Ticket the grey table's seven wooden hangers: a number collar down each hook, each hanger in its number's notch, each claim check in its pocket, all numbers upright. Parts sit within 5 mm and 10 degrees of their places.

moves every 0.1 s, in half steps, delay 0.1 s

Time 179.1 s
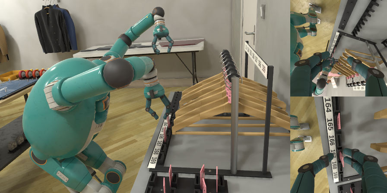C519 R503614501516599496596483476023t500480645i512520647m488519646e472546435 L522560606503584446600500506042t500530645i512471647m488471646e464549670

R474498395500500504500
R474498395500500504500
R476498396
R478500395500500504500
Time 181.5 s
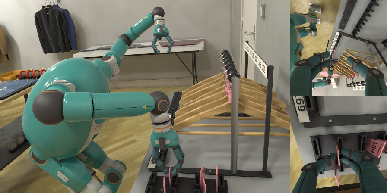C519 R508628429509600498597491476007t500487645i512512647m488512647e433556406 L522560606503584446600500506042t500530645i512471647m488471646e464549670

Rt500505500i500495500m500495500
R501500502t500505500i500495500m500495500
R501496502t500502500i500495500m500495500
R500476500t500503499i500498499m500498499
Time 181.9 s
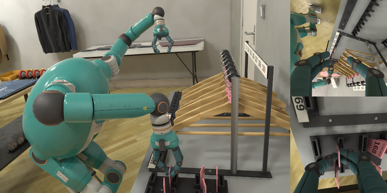C519 R508627429509600498597491477000t500491646i512508647m488508647e433556406 L522560606503584446600500506042t500530645i512471647m488471646e464549670

R499454503t500507496i500495497m500495497
R488442519t500511494i500493496m500493496
R477444541
R463464567500502500500t500510495i500492496m500492496
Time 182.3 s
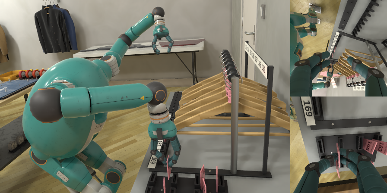C519 R506616434509600498597491477000t500492645i512508646m488508646e431553406 L522560606503584446600500505042t500530645i512471647m488471646e464549670

R455488587i500492497e497484503
R459498598m500492497
R468500604
R482502607501502497500
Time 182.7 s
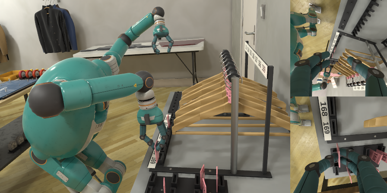C519 R496615457509600497597490476000t500492645i512508646m488508646e433550408 L522560607503584446600500506042t500530645i512471647m488471646e464549670

R497500608
R510500609500500496500e585488541
R521500608e591486550
R524500606499500496500e592486558
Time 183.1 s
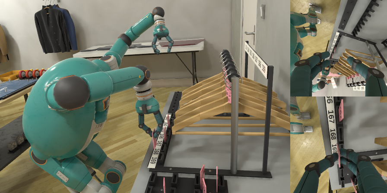C519 R498615478512599497596488475000t500492645i512508646m488507646e451548416 L522560606503584446600500506042t500530645i512471647m488471646e464549670

R524500604500500496500
R524502606500500496500
R525502604500500494500
R528508592
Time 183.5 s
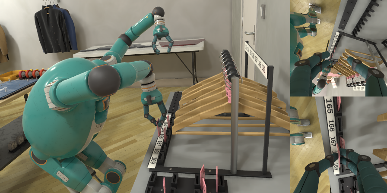C519 R503615501515599496596484475000t500492645i512508646m488507646e470547433 L522560606503584446600500506042t500530645i512471647m488471646e464549670

R530514576500498496500e551500569
R529520551
R525520527
R515512512500500500500
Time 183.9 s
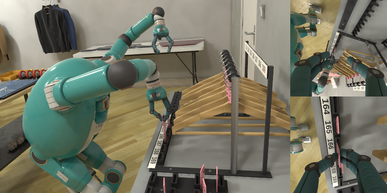C519 R509619514517598496595483476000t500492645i512508646m488507646e479548444 L522560607503584446600500506042t500530645i512471647m488471646e464549670

R505504502
hold
hold
R504506499501496502500
R506514498499494503500
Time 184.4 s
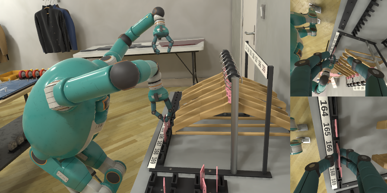C519 R510620514517598496596483476000t500492645i512508646m488507646e479549444 L522560606503584446600500505042t500530645i512471647m488471646e464549670

R504522499
R502528499
R502528499499500498500
R502524499
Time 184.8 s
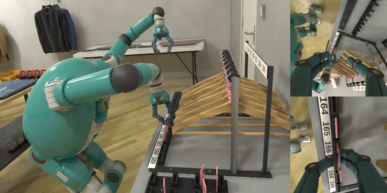C519 R511625513516599496596483479000t500492645i512508646m488507646e481552445 L522560607503584446600500506042t500530645i512471647m488471646e464549670

R500512500
R500504500
hold
hold
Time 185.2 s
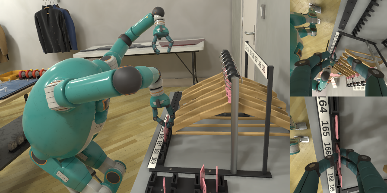C519 R511627513517598495596482479000t500492645i512508646m488508646e481553445 L522560606503584446600500506042t500530645i512471647m488471646e464549670

R500500500
hold
hold
hold
Rt500506498i500495498m500495498
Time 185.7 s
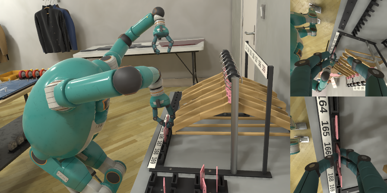C519 R511627513517598495596482479000t500491645i512508647m488508647e481553445 L522560607503584446600500506042t500530645i512471647m488471646e464549670

Rt500501500i500499500m500499500
Rt500499500i500501500m500501500
Rt500498500i500503500m500503500
Rt500496500i500504500m500504500
Rt500493500i500507500m500507500
Rt500490500i500509500m500509500
hold
